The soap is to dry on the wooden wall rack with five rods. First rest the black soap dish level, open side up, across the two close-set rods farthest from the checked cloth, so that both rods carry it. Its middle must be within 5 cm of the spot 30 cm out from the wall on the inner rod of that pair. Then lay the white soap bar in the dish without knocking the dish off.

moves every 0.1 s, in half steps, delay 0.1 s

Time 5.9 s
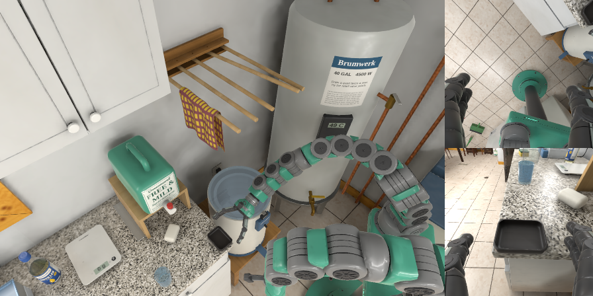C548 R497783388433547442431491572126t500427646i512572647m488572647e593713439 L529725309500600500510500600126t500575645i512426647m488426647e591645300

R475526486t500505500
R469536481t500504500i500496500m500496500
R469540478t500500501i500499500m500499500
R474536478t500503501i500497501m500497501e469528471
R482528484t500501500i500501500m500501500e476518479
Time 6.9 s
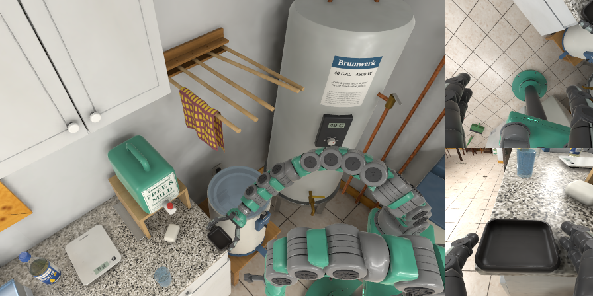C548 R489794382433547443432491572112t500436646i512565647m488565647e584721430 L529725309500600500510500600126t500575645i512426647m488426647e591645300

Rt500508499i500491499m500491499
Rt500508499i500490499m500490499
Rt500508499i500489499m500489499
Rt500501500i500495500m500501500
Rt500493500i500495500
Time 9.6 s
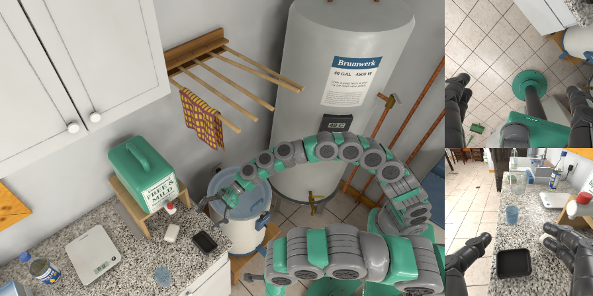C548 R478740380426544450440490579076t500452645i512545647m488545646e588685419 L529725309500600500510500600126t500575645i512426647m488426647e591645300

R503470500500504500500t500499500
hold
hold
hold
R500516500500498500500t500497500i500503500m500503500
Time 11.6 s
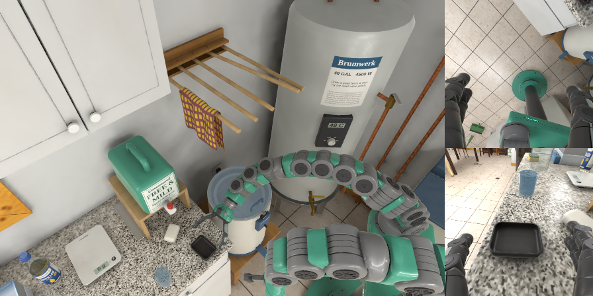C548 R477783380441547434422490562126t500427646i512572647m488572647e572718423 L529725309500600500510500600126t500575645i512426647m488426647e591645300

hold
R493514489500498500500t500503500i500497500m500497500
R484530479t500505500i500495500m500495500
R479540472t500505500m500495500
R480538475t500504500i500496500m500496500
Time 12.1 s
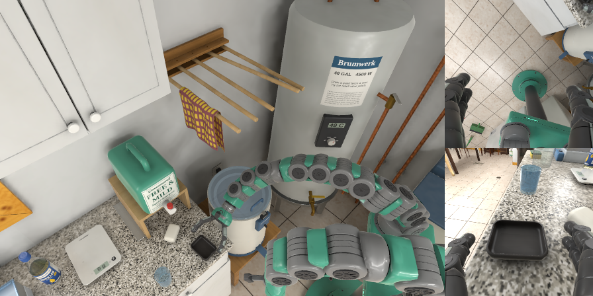C548 R474788376442547433422491561119t500431646i512568647m488567647e569723420 L529725309500600500510500600126t500575645i512426647m488426647e591645300

R484536476t500501500i500499500m500499500
R489530482t500504501i500496501m500496501
R493514489t500500499i500501500m500501500
Rt500502501i500497501m500497501
Rt500499499i500500499m500501499
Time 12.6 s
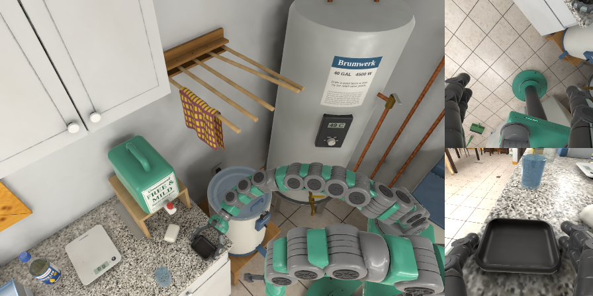C548 R471794372442547433422490561113t500434646i512565647m488564647e566729415 L529725309500600500510500600126t500575645i512426647m488426647e591645300

Rt500502501i500498500m500498500
Rt500501499i500501499m500500499
Rt500506500i500495500m500494500
Rt500511500i500490500m500489500
Rt500510500i500489500m500489500
Rt500508500i500489500m500489500
Rt500496500i500501500m500499500
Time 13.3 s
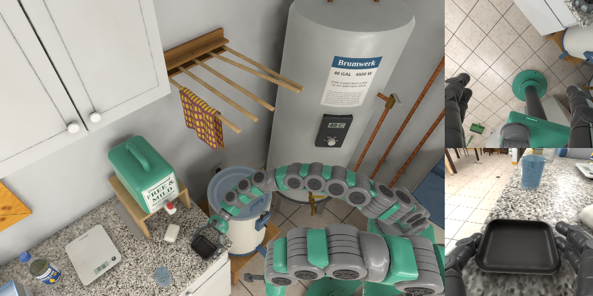C548 R471794372442547433422490561095t500443646i512554647m488556647e566729416 L529725309500600500510500600126t500575645i512426647m488426647e591645300

Rt500500501i500501501m500496501
Rt500506502i500499501m500494501
Rt500509501i500496500
Rt500511500i500492499m500490500
Rm500489500
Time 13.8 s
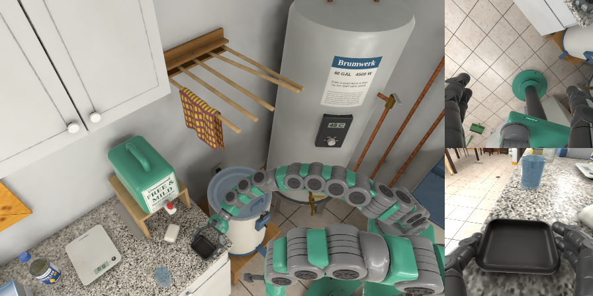C548 R471794372442547433422490561093t500443647i512551648m488556647e566729416 L529725309500600500510500600126t500575645i512426647m488426647e591645300

Rt500509500i500495500m500486500
Rt500510500i500496500m500484500
hold
R500496500
R502480501
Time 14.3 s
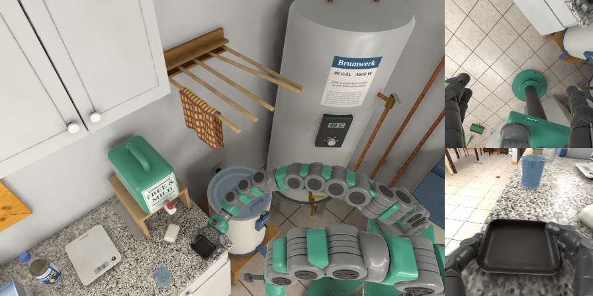C548 R471794372442547433422490561088t500445646i512544647m488557646e566728416 L529725309500600500510500600126t500575645i512426647m488426647e591645300

R503460505
R505440507
R508432507
R506438508
R505452507
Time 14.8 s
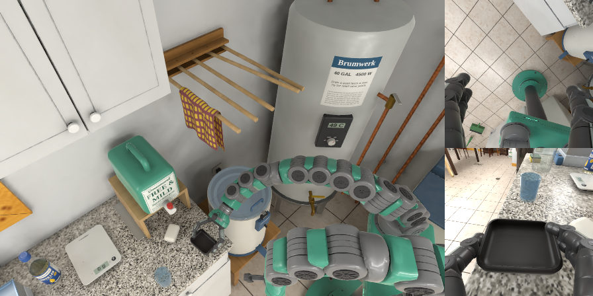C548 R473780374442547434422490562088t500445646i512544647m488557646e569718418 L529725309500600500510500600126t500575645i512426647m488426647e591645300

R500474503
hold
R500500500
hold
R500496500
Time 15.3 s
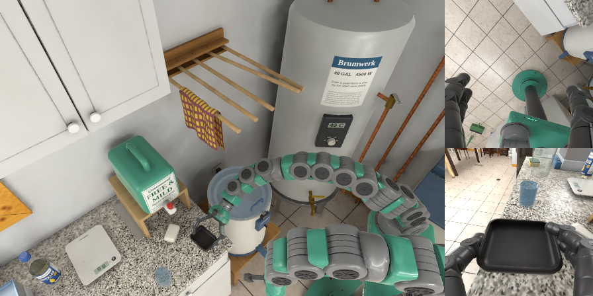C548 R473776374442547433422490562088t500445646i512544647m488557646e570715419 L529725309500600500510500600126t500575645i512426647m488426647e591645300

R500480500
R500456500
R500428500500502500500
R502410501
R504394501500506500500
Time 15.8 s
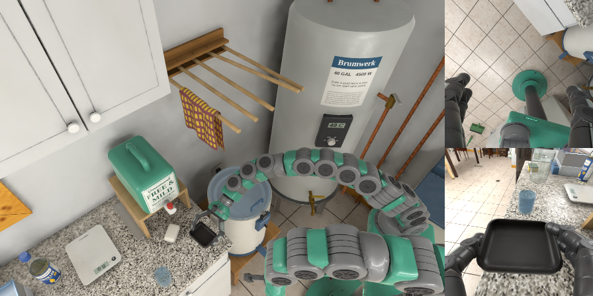C548 R473763374441547434422490562088t500445646i512544647m488557646e572706419 L529725309500600500510500600126t500575645i512426647m488426647e591645300

R509386502499508502500
R509384502499510502500
R509384505497512503500
R513384506497516503500
R516388506497520503500
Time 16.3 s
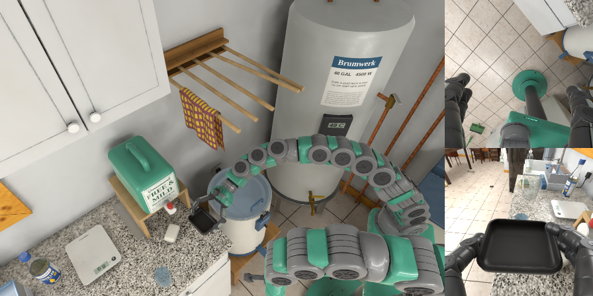C548 R475737375435545439428490569088t500445646i512544647m488557646e580690418 L529725309500600500510500600126t500575645i512426647m488426647e591645300

R517386504499520504500
R519388503499520504500
R517388504496522505500
R519386503496522505500
R517386504499522504500
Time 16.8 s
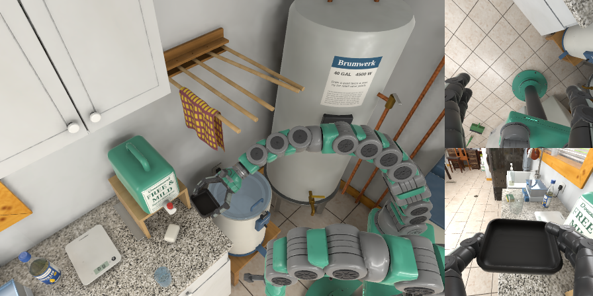C548 R479708376423541451443490581088t500445646i512544647m488557646e594671413 L529725309500600500510500600126t500575645i512426647m488426647e591645300

R518382507499522504500
R518386510498522506500
R520392514496522505500
R524392521497524503500
R526392528497526503500
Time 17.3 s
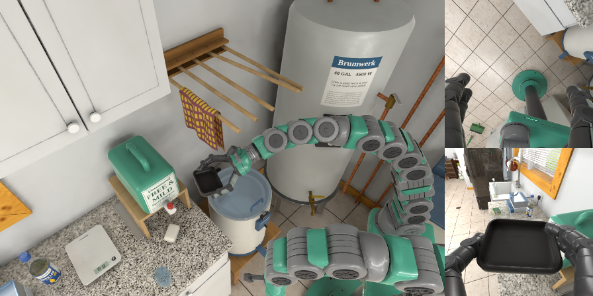C548 R485676380413537469462489592088t500445646i512544647m488557646e609655401 L529725309500600500510500600126t500575645i512426647m488426647e591645300

R527396536499526504500
R528402548497528503500
R531412559497530503500
R535414567499530502500
R536428575499530502500
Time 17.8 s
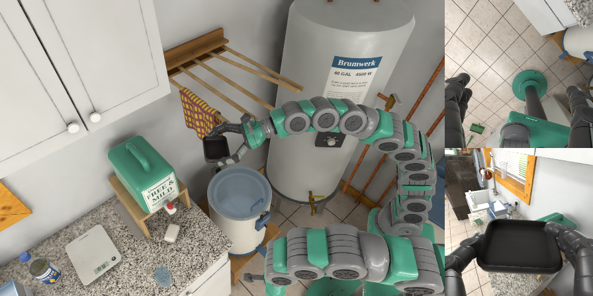C548 R491653392407535489484490598088t500445646i512544647m488557646e616649396 L529725309500600500510500600126t500575645i512426647m488426647e591645300

R538436585497530500500
R538450591498530499500
R537458598498528499500
R538470601500528497500
R536478605500528497500
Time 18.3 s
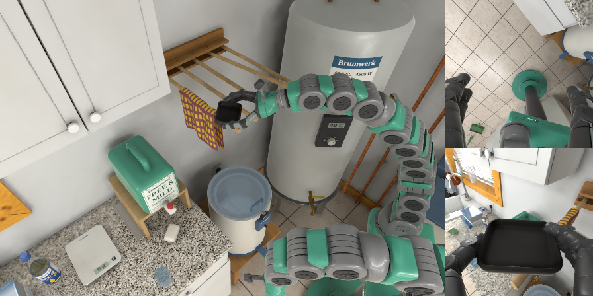C548 R501639415407536512510492599088t500445646i512544647m488557646e621644399 L529725309500600500510500600126t500575645i512426647m488426647e591645300

R536488605498526496500
R536494605498526496500
R535498607501526496500
R536500605501524496500
R537504608500524494500
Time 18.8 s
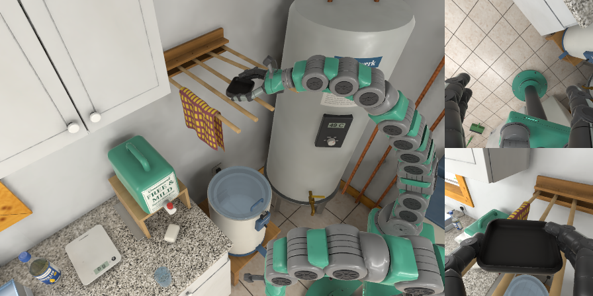C548 R512637445415539534534491594088t500445646i512544647m488557646e624642408 L529725309500600500510500600126t500575645i512426647m488426647e591645300

R535504607500524494500
R534506605498524496500
R534506608498524496500
R535510607500520494500
R534514605500516494500
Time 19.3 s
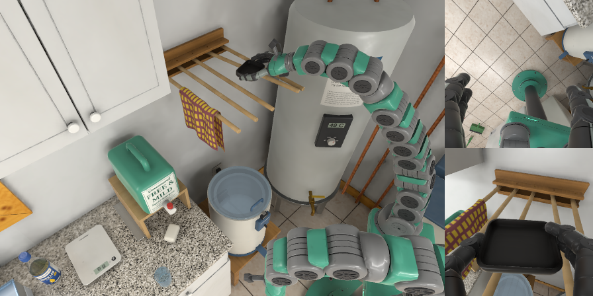C548 R522639473425543550551491585088t500445646i512544647m488557646e623643419 L529725309500600500510500600126t500575645i512426647m488426647e591645300

R532516601498512496500
R528516587498508496500
R524514568
R516512548500502497500
R508506525
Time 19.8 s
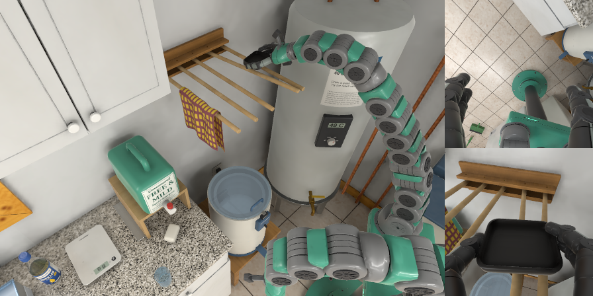C548 R529643494430547554556490582088t500445646i512544647m488557646e624645430 L529725309500600500510500600126t500575645i512426647m488426647e591645300

hold
hold
hold
R506514505497500500500
R512526510496500499500
R512532510496500499500
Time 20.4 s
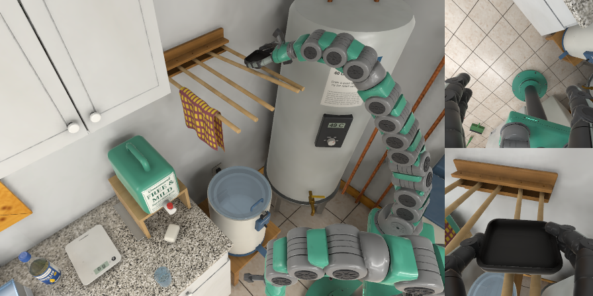C548 R530645496430547553556491582088t500445646i512544647m488557646e626644431 L529725309500600500510500600126t500575645i512426647m488426647e591645300

R509532505
R505530504498500499500
R502522501t500507500m500487501
R500514500t500502500m500496501
Rt500499500i500501500m500501500
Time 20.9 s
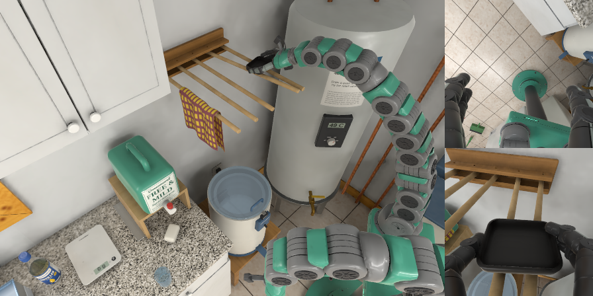C548 R531652497430549552556492582088t500445645i512544647m488557646e629644429 L529725309500600500510500600126t500575645i512426647m488426647e591645300

Rt500499500i500502500m500501500
Rt500498500i500503500m500502500
Rt500498500i500503500m500502500
Rt500495500i500508500m500505500
Rt500491500i500518500m500509500
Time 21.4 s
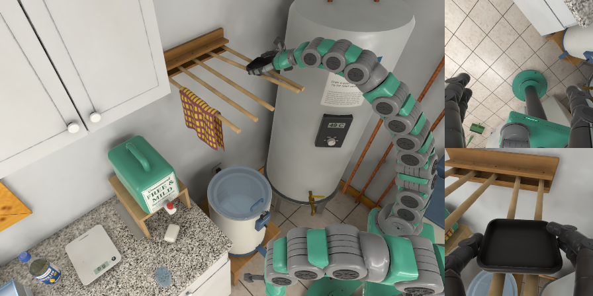C548 R531652497430549552556492582096t500441645i512548647m488561646e629644429 L529725309500600500510500600126t500575645i512426647m488426647e591645300

Rt500490500i500519500m500510500
Rt500494500m500505500
Rm500500501
Rm500497500
Rm500497500
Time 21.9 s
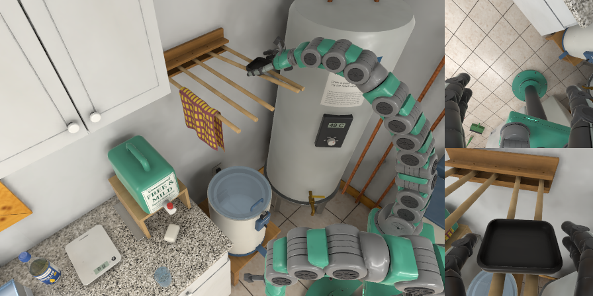C548 R531652497430549552556492582118t500432646i512566647m488569646e629644429 L529725309500600500510500600126t500575645i512426647m488426647e591645300

hold
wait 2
R500478500
R500456494503500503500
R499442473503500505500
R500440445505500507500t500503500i500498499m500496500
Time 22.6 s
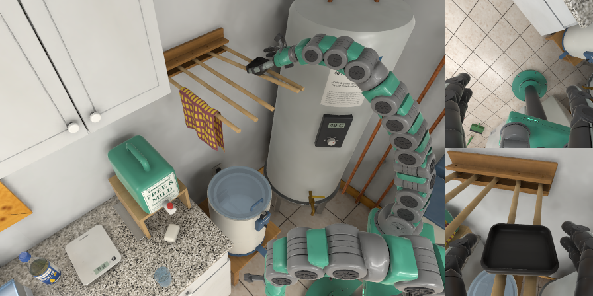C548 R531646496430547553556491582117t500432645i512566647m488566646e628643429 L529725309500600500510500600126t500575645i512426647m488426647e591645300

R503460413503498505500t500505500i500496499
R503484395502498504500t500502500i500501500m500499500
R505494383502498504500t500504501i500498501m500496501
R503492379503498503500t500499500i500498500m500499500
R504496382503498503500t500501500i500497500m500497500
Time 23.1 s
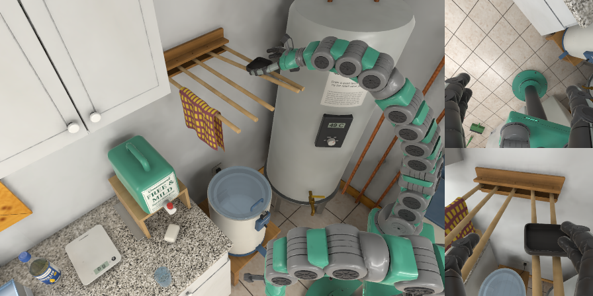C548 R532639471427542553555492583109t500437646i512564647m488562647e634639408 L529725309500600500510500600126t500575645i512426647m488426647e591645300

R504496382t500505501i500495501m500495501
R502498384502500501500t500501500i500500499m500501500
R502496381502498504500i500501500
R498502382
R497508384502498501500i500501500e506520419
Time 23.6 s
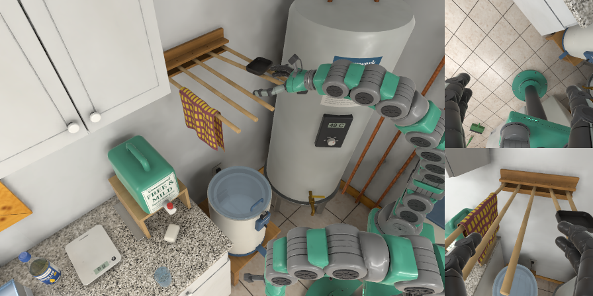C548 R532638441425538554555491583106t500438646i512562647m488561647e639640385 L529725309500600500510500600126t500575645i512426647m488426647e591645300

R491516384502496501500
R487526386502496501500
R480538391502494501500
R476546395502494501500
R470556406500494500500
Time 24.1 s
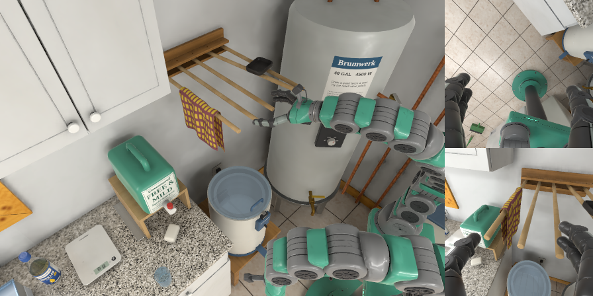C548 R528644412422536552552491585107t500438646i512562647m488562647e639648365 L529725309500600500510500600126t500575645i512426647m488426647e591645300

R464568413500494500500
R458580430500492500500
R454586440501492498500
R451594453500492497500
R447596457500492497500
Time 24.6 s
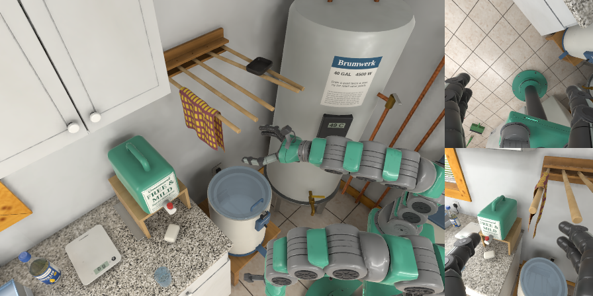C548 R518664393420535548548490587107t500438646i512562647m488562647e633660355 L529725309500600500510500600126t500575645i512426647m488426647e591645300

R445598472500492497500
R446602483500492497500
R445602490497490497500
R444604494497492497500
R444602497500492497500e454540511
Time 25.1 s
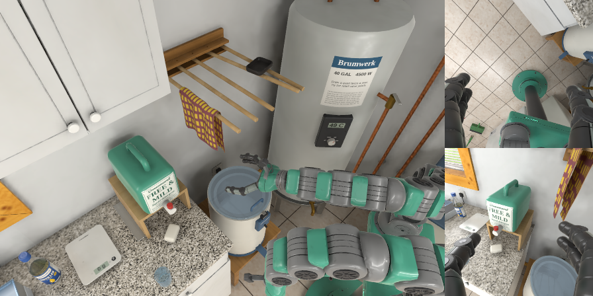C548 R504690387418538542542489590107t500438646i512562647m488562647e623673353 L529725309500600500510500600126t500575645i512426647m488426647e591645300

R444602497500492497500e453534512
R443606496498490496500
R443606499498492496500e446542517
R445604500500492497500e445544518
R443604496500490497500e443548520
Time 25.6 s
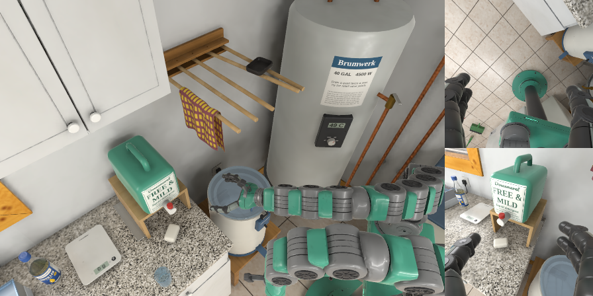C548 R489716386416540537536489593107t500438646i512562647m488562647e609683357 L529725309500600500510500600126t500575645i512426647m488426647e591645300

R444604497498490496500e442550524
R443604496498490496500e440554527
R444604497498492499500e440558530
R445606500498492499500e437562533
R443606502498492496500e435564539
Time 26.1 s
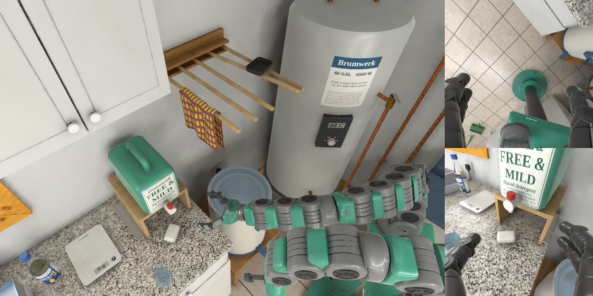C548 R475743384415543531529488595107t500438646i512562647m488562647e594698364 L529725309500600500510500600126t500575645i512426647m488426647e591645300

R443602499498490496500e435566545
R443602499500490497500e437572549
R446600501500492497500e438574547
R450590500498492499500e443576548
R455584501498492499500e450574546
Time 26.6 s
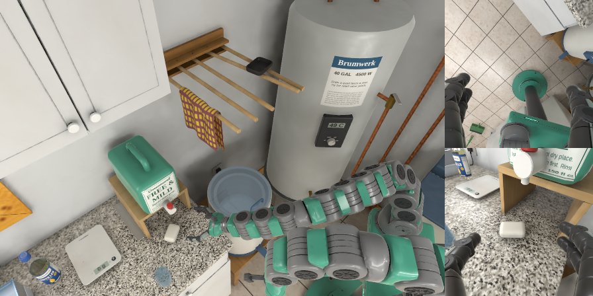C548 R461769383415546526523488597107t500438646i512562647m488562647e577717376 L529725309500600500510500600126t500575645i512426647m488426647e591645300

R462568502e459564539
R470550501497494500500
R482528506
R492512506500498500500
hold
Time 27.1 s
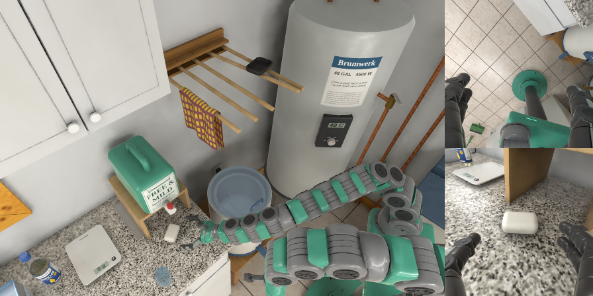C548 R453783383415547522519489598107t500438646i512562647m488562647e571727382 L529725309500600500510500600126t500575645i512426647m488426647e591645300

hold
hold
R500500500
R493502502
R476504506
R460508510t500505500i500496500m500496500
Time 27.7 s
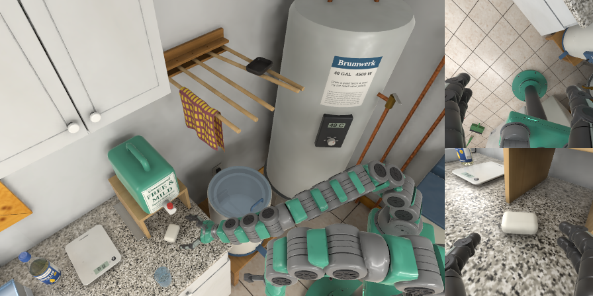C548 R452783384414547521518488598107t500438646i512562647m488562647e569729384 L529725309500600500510500600126t500575645i512426647m488426647e591645300

R449514514m500495500
R446520517i500495500m500495500
R449522514500500503500i500496500m500496500e460554516
R457528510t500501500e465554510
R468528507t500502500i500498500e475550508
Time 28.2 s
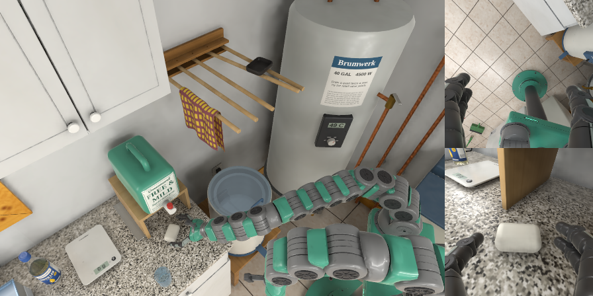C548 R440787387415547522519489598097t500442646i512556647m488556647e558740388 L529725309500600500510500600126t500575645i512426647m488426647e591645300

R479524506t500501500i500497500m500497500e485538505
Rt500499500i500499500m500499500
R497506500t500501500i500498500m500498500
Ri500501500m500501500
Rt500504499i500496500m500495500
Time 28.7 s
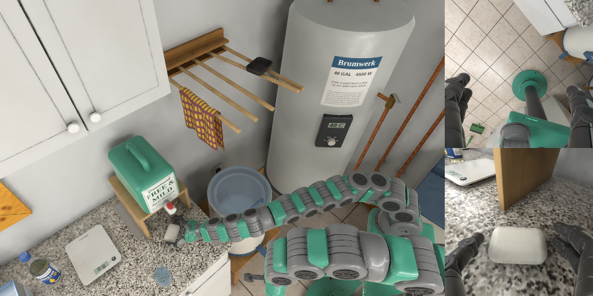C548 R436790388414547522519489598094t500443646i512554647m488554647e556745388 L529725309500600500510500600126t500575645i512426647m488426647e591645300

Rt500509500i500490500m500490500
Rt500511500i500488500m500488500
Rt500509500i500488500m500488500
Rt500503500i500495500m500501500
Rt500494500i500495500m500501500
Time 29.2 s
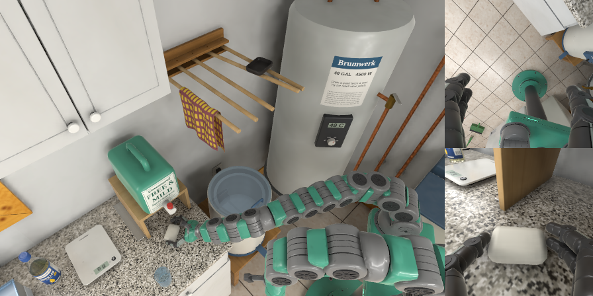C548 R436791388414547522519489598074t500452646i512542647m488545647e556745388 L529725309500600500510500600126t500575645i512426647m488426647e591645300

Rt500498500i500499500m500497500
Rt500504500i500496500m500493500
Rt500512499i500492499m500488499
hold
Rt500511499i500493499m500488499
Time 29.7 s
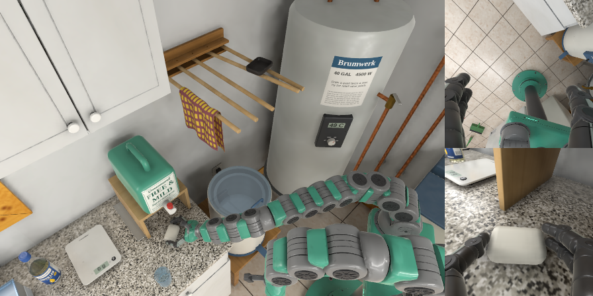C548 R436791388414547522519489598072t500452646i512537646m488544647e556745388 L529725309500600500510500600126t500575645i512426647m488426647e591645300

Ri500495500m500486499
Rt500510500m500485499
hold
hold
R520492496500496500500
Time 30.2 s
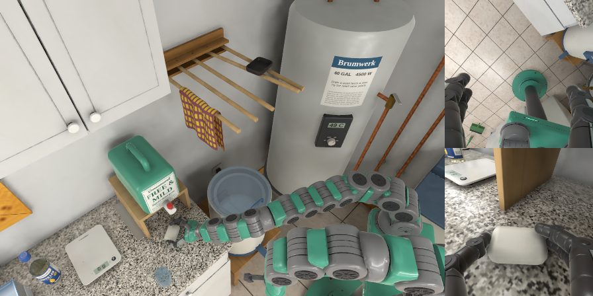C548 R436791388414547522519489598067t500453645i512529646m488545646e556745388 L529725309500600500510500600126t500575645i512426647m488426647e591645300

R540486490500492500500e537464516
R554478483500490500500
R557474473498488499500
R557470464500486497500 L500500500
R553462456501488496500
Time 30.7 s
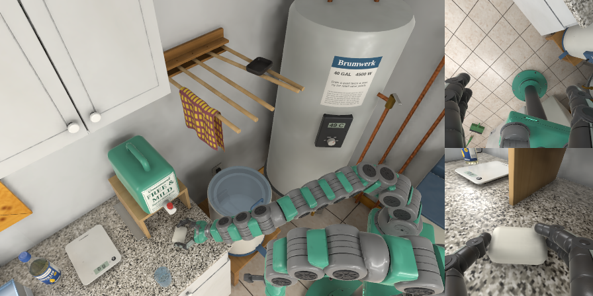C548 R447786383413546515511489599067t500453645i512529646m488545646e565737390 L529725309500600500510500600126t500575645i512426647m488426647e591645300

R546450440500488494500
R545438438500490494500
R545420438500490497500
R544404448
R541394461500496500500
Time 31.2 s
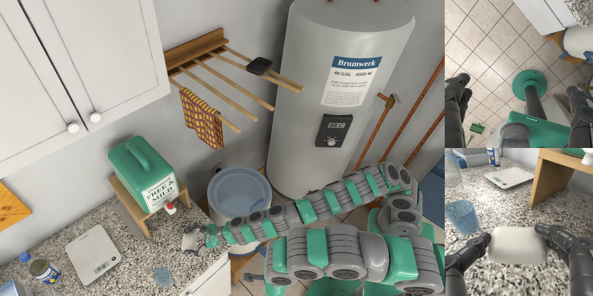C548 R460768368412548506501488599066t500453645i512529646m488545646e579710371 L529725309500600500510500600126t500575645i512426647m488426647e591645300

R538392477500500500500
R533384489500504500500
R528384501502506501500
R526380507502506504500
R525384511500508506500
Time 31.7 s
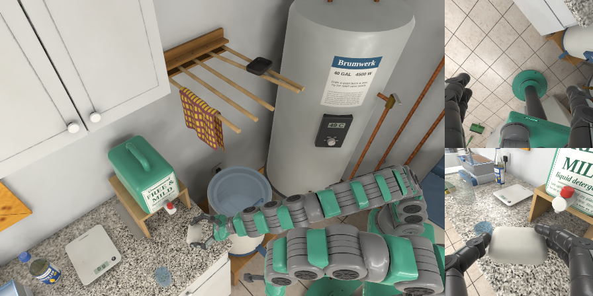C548 R468740367411546508503488599066t500453645i512529646m488545646e589688366 L529725309500600500510500600126t500575645i512426647m488426647e591645300

R525384514500510506500
R522384514502508504500
R524386512502508504500
R524384515500508506500
R524382512500508506500
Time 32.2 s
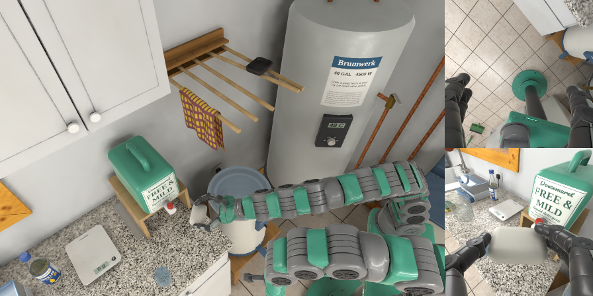C548 R474714370411543514510488599066t500453645i512529646m488545646e597675367 L529725309500600500510500600126t500575645i512426647m488426647e591645300

R524382515500508506500
R522386514500508506500
R524386515500508506500
R524388518500508506500
R526392528502508504500
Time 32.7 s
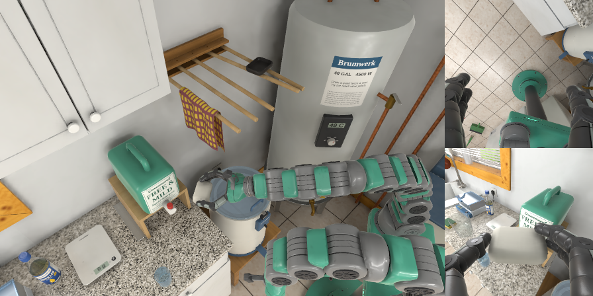C548 R481681375410538521517488598066t500453645i512529646m488545646e606661370 L529725309500600500510500600126t500575645i512426647m488426647e591645300

R527392533502510504500
R530396542502510504500
R533400547500510506500
R534406558500510503500
R535412567500512503500
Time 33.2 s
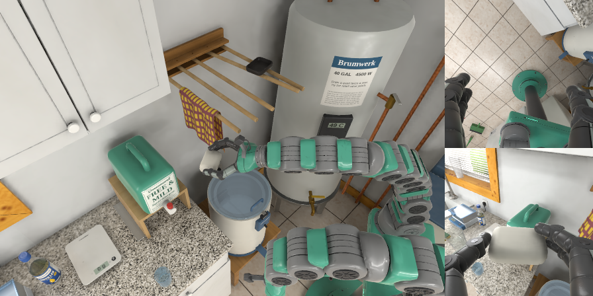C548 R489654386411535528526488596066t500453645i512529646m488545646e609653376 L529725309500600500510500600126t500575645i512426647m488426647e591645300

R536424578499512502500
R539430584500512503500
R540446592500514500500
R540452598500514500500
R539462602498512499500
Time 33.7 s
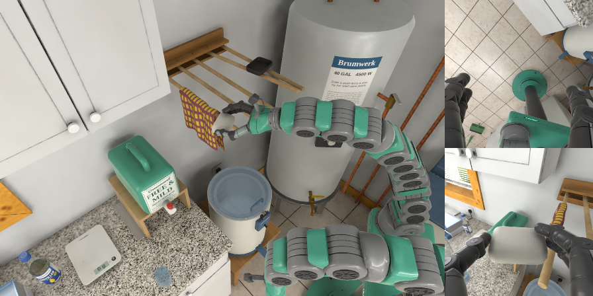C548 R499638408414535537536489593066t500453645i512529646m488545646e613648386 L529725309500600500510500600126t500575645i512426647m488426647e591645300

R538472606500512497500
R537482608498512496500
R537490608498512496500
R538494609498512496500
R537498611498512496500
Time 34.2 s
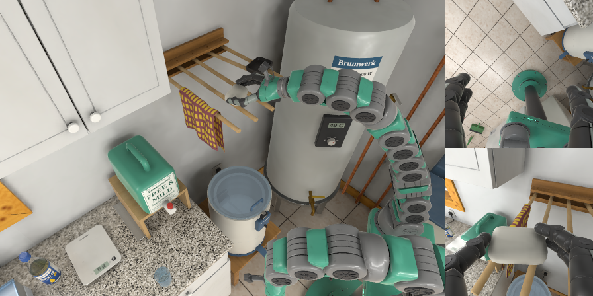C548 R508634433419538544544489589066t500453645i512529646m488545646e616644396 L529725309500600500510500600126t500575645i512426647m488426647e591645300

R535500609498512496500
R537502611498512496500
R537502611500510497500
R537504611498510496500
R536506612498510496500
